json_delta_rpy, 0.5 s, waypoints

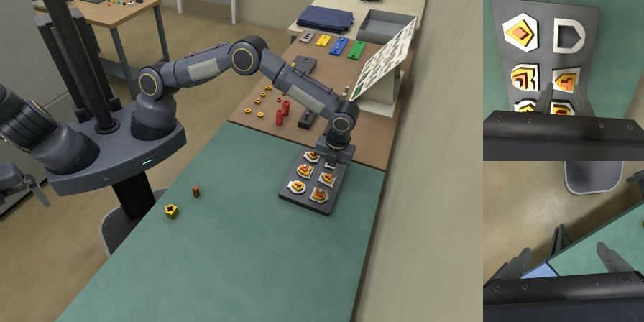R 352 -272 240, 0 0 -100, 0 100 0, 110. L 560 535 71, 0 0 -100, 88 48 0, 33. Base. Camera 950 -57 807, -58 38 -72, 55 83 -1

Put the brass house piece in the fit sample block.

{"right": {"position": {"x": -0.3, "y": -0.6, "z": -0.1}, "rotation": {"roll": 0.1, "pitch": -0.1, "yaw": 0.0}}, "left": {"position": {"x": -66.4, "y": -180.0, "z": 8.3}, "rotation": {"roll": -0.5, "pitch": 0.0, "yaw": -32.5}, "grip": 0.42}, "base": {"forward": 0.1, "left": -0.1, "turn_left": 0.0}}
